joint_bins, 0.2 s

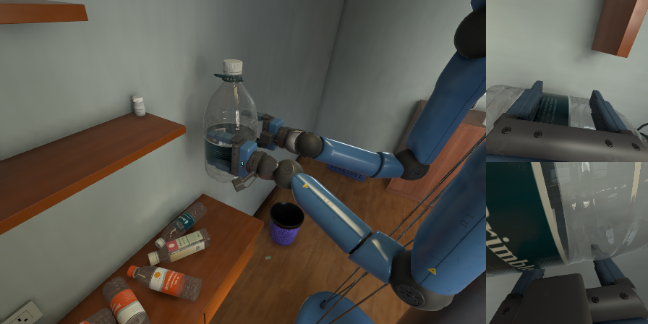R joints -27 -3 107 -65 -29 -28, 601 -66 402, 100 0 0, 0 0 100, 78. L joints -19 -6 110 -58 -25 -35, 600 115 402, 100 2 0, 0 0 100, 78. Torso joints 819. Camera 245 600 760, 39 -73 -56, -86 -50 6

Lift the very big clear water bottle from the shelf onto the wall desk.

129 127 103 82 137 181 212 126 128 102 68 136 192 212 128
